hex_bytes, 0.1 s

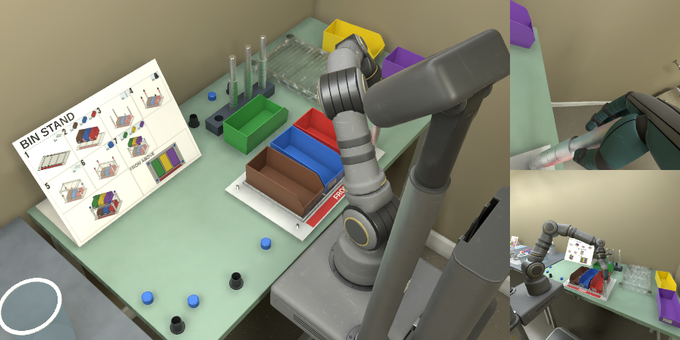R 343 976 1099, 1 100 0, 100 -1 -8, 24, tips 13 19 104, 18 57 106, 3 55 105. Base. Camera 1146, 1 74 67, 100 -1 0

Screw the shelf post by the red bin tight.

80080080080980A55EAFC7FF80F8008008008008008157FF800800800
